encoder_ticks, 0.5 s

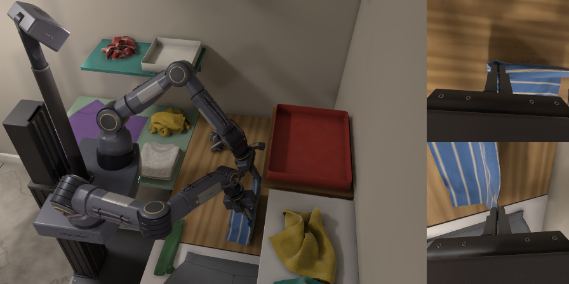R joints 12 75 55 74 -97 67 -26, 644 -47 907, 39 -2 -92, 92 -5 39, 2. L joints 3 54 11 82 -61 30 44, 654 157 907, 45 -2 -89, -6 -100 0, 2. Torso joints 567. Base. Camera 681 -927 2154, -13 70 -70, 99 16 -2
2180,2902,2671,2888,946,2813,1756,2,2080,2665,2169,2980,1351,2384,2550,2,567,0,0,2048

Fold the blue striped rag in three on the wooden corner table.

2165,2973,2657,2780,903,2767,1710,4,2085,2758,2160,2873,1342,2360,2532,4,569,0,0,2048
